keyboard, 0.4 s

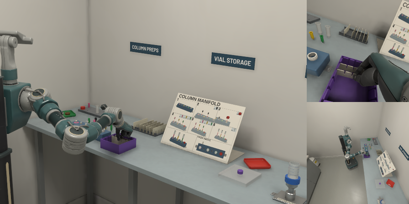R -157 740 1941, -22 94 27, 73 -3 69, 0, tips 15 40 125, 16 53 126, 6 44 66, -10 41 59, -22 40 53. Base. Camera 1633, 1 27 96, 100 -3 0

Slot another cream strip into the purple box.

> f4
